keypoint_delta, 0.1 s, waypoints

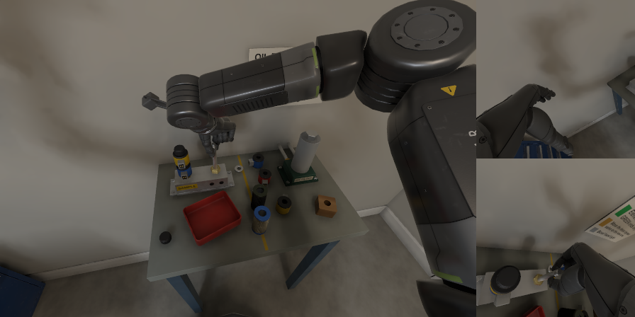R -56 361 400, 1 100 0, 35 0 94, 5, tips 14 32 125, 16 60 125, 7 45 63, -10 43 56, -22 41 51. L -446 116 241, 0 100 0, 21 0 -98, 96, tips 15 12 123, 21 -106 124, 4 -106 125, -13 -107 122, -28 -104 102. Base. Head -12 38. Camera 1304, 2 70 71, 100 -3 0

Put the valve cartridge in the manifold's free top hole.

R499500500518499497479499505t500502500i500500500m499499506r500499505l501499504 L500500501 B500500500 E500499
